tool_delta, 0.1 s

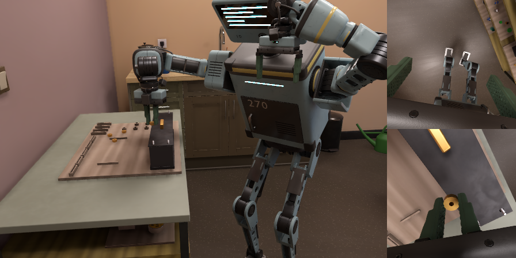R -168 380 1141, 0 100 0, 96 0 -28, 20. L 254 192 977, 0 100 0, -78 0 63, 110. Base. Camera 546, -1 34 94, 100 3 0

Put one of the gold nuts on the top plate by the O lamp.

R499506498501501495480 L500500500 B500500500
